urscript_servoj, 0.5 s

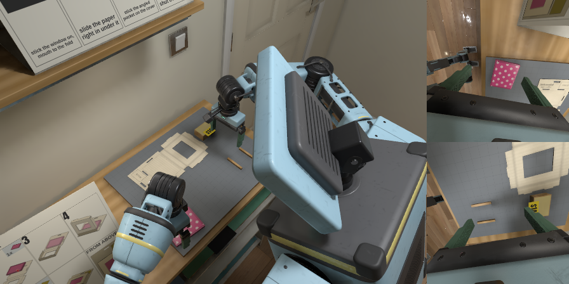R joints 121 38 -90 101 -85 92 -25, 508 -170 128, 0 1 -100, 100 -4 0, 110. L joints 110 51 -74 124 93 -101 149, 411 214 132, 0 -1 -100, 97 -23 0, 110. Torso joints 413. Base. Camera 90 478 990, 38 -52 -76, -79 -61 3
servoj([2.1142, 0.6592, -1.5715, 1.7555, -1.4818, 1.6029, -0.4335]) # right
rq_move(0) # right
servoj([1.9139, 0.8928, -1.2943, 2.1638, 1.6225, -1.7610, 2.6057]) # left
rq_move(0) # left
set_torso([0.413])
set_base([0.000, 0.000, 0.0000])

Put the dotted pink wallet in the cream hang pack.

servoj([2.0687, 0.5036, -1.5901, 1.5515, -1.5270, 1.5722, -0.4842]) # right
rq_move(90) # right
servoj([1.8703, 0.7550, -1.3396, 2.0876, 1.5373, -1.7284, 2.6560]) # left
rq_move(8) # left
